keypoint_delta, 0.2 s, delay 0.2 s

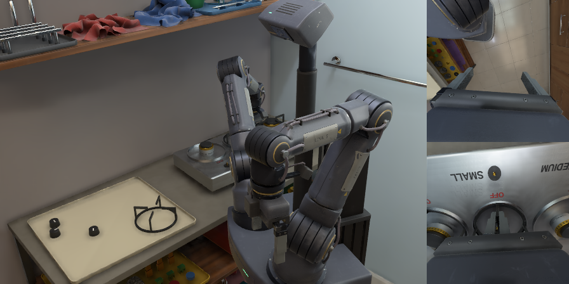R 119 851 1798, -7 99 10, -81 0 -58, 6. L 84 613 771, 0 100 0, 30 0 -95, 110. Base. Camera 1781, -2 44 90, 100 5 0

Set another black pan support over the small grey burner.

R500500500512499509486499490 B500500500
